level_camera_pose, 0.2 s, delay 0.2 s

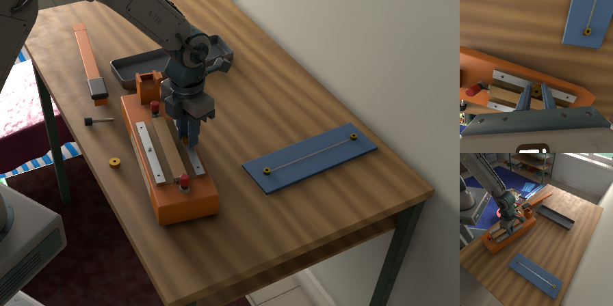R -54 822 942, 1 100 1, 69 0 -73, 21. Base. Camera 909, 3 68 74, 100 -4 0
R487706486501600501569500427021 B500500500

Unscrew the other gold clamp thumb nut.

R486705485500600501598500519000
